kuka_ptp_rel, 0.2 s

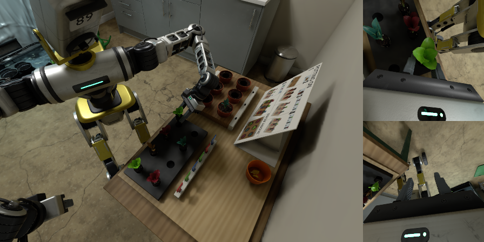R joints 119 42 -123 95 -55 90 46, 403 -220 174, -34 2 -94, -6 -100 0, 54. L joints 103 112 -115 133 -64 73 -79, 223 282 100, -4 -63 -77, -100 6 0, 35. Torso joints 333. Base. Camera 669 50 748, -52 28 -81, 48 88 0

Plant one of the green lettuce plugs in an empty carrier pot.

R: PTP_REL {A1 -0.05, A2 -0.05, A3 0.00, A4 -0.09, A5 0.01, A6 0.01, A7 -0.05}
L: PTP_REL {A1 0.54, A2 4.35, A3 6.69, A4 -3.01, A5 3.86, A6 6.67, A7 0.41}
L: GRIP(31.7)
